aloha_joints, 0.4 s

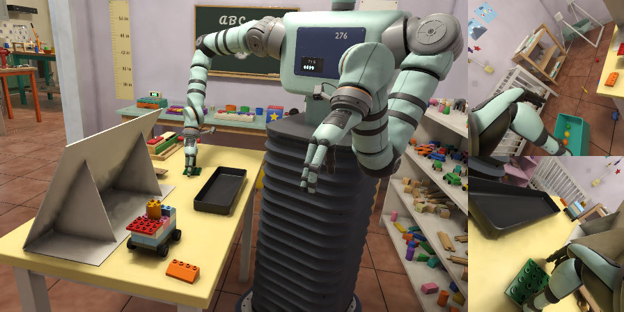R joints -28 84 -35 110 25 -1 26, 175 -425 19, -7 -4 -100, 84 53 -8, 53, tips 13 -5 105, 13 83 106, 5 37 62. L joints 28 -5 2 121 42 -135 52, 471 172 260, 0 0 -100, -100 0 0, 81, tips 13 10 103, 18 -89 104, 3 -90 105. Torso joints 293. Base. Camera 938 341 457, -75 -57 -33, -61 79 5
[0.491, -0.089, 0.028, 2.113, 0.727, -2.360, 0.914, 1.00, 0.013, 0.010, 0.103, 0.018, -0.089, 0.104, 0.003, -0.090, 0.105, -0.480, 1.467, -0.604, 1.913, 0.445, -0.011, 0.447, 0.65, 0.013, -0.005, 0.105, 0.013, 0.083, 0.106, 0.005, 0.037, 0.062, 0.293, 0.000, 0.000, 0.000]

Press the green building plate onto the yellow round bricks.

[0.491, -0.089, 0.028, 2.112, 0.727, -2.359, 0.914, 1.00, 0.013, 0.010, 0.103, 0.018, -0.089, 0.104, 0.003, -0.090, 0.105, -0.555, 1.433, -0.530, 1.892, 0.404, 0.079, 0.402, 0.65, 0.013, -0.006, 0.104, 0.013, 0.084, 0.106, 0.005, 0.037, 0.062, 0.293, 0.000, 0.000, 0.000]
